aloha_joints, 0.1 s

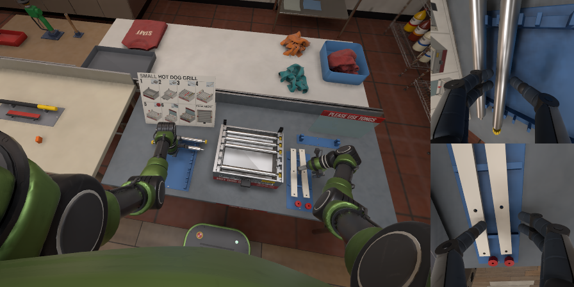R joints 30 23 46 33 -93 52, 502 -396 59, 0 0 -100, 5 -100 0, 53, tips 0 -36 145, 12 35 147, -12 35 147. L joints 10 14 58 -2 -84 -10, 553 299 39, 46 0 -89, -89 0 -46, 27, tips 0 22 146, 12 -23 147, -12 -22 147. Torso joints 829. Base. Camera 98 10 1015, 46 8 -89, 17 -99 0
[0.180, 0.241, 1.007, -0.036, -1.467, -0.169, 0.22, 0.000, 0.022, 0.146, 0.012, -0.023, 0.147, -0.012, -0.022, 0.147, 0.525, 0.407, 0.799, 0.570, -1.620, 0.902, 0.42, 0.000, -0.036, 0.145, 0.012, 0.035, 0.147, -0.012, 0.035, 0.147, 0.829, 0.000, 0.000, 0.000]

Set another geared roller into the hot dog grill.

[0.180, 0.257, 0.967, -0.036, -1.443, -0.167, 0.14, 0.000, 0.016, 0.146, 0.012, -0.018, 0.147, -0.012, -0.016, 0.147, 0.525, 0.405, 0.801, 0.570, -1.621, 0.903, 0.42, 0.000, -0.036, 0.145, 0.012, 0.035, 0.147, -0.012, 0.035, 0.146, 0.829, 0.000, 0.000, 0.000]
